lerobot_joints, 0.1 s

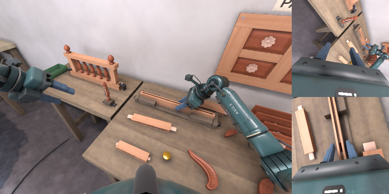R joints 38 28 -26 85 -117 82 -40, 560 -166 45, 25 52 -82, 90 -44 0, 36. L joints 28 71 -13 119 -90 75 50, 447 288 207, 43 -43 -79, 13 -84 53, 62. Torso joints 348. Base. Head 0 42. Camera 113 0 503, 74 0 -67, 0 -100 0
{"right_j1.pos": 37.8, "right_j2.pos": 28.2, "right_j3.pos": -26.4, "right_j4.pos": 84.7, "right_j5.pos": -117.0, "right_j6.pos": 82.2, "right_j7.pos": -40.5, "right_grip.pos": 33, "left_j1.pos": 28.1, "left_j2.pos": 71.1, "left_j3.pos": -12.9, "left_j4.pos": 119.3, "left_j5.pos": -90.5, "left_j6.pos": 75.0, "left_j7.pos": 49.9, "left_grip.pos": 56, "t1.pos": 348.4, "forward.pos": 0.0, "left.pos": 0.0, "turn_left.pos": 0.0, "pan.pos": 0.0, "tilt.pos": 42.0}

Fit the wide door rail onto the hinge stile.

{"right_j1.pos": 37.9, "right_j2.pos": 28.5, "right_j3.pos": -26.1, "right_j4.pos": 85.2, "right_j5.pos": -116.7, "right_j6.pos": 82.7, "right_j7.pos": -40.2, "right_grip.pos": 33, "left_j1.pos": 28.0, "left_j2.pos": 71.1, "left_j3.pos": -12.9, "left_j4.pos": 119.3, "left_j5.pos": -90.5, "left_j6.pos": 75.0, "left_j7.pos": 49.9, "left_grip.pos": 56, "t1.pos": 348.4, "forward.pos": 0.1, "left.pos": 0.1, "turn_left.pos": 0.0, "pan.pos": 0.0, "tilt.pos": 41.9}
